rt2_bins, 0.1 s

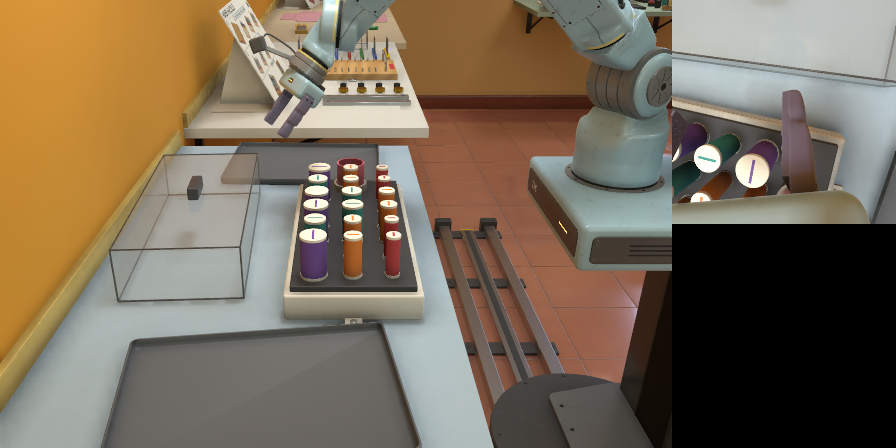R 668 10 192, 60 23 -77, 36 -93 0, 72. Base. Camera 546 1113 514, 1 -90 -43, -100 -1 0

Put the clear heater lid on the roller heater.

0 141 134 125 125 134 118 0 128 128 128
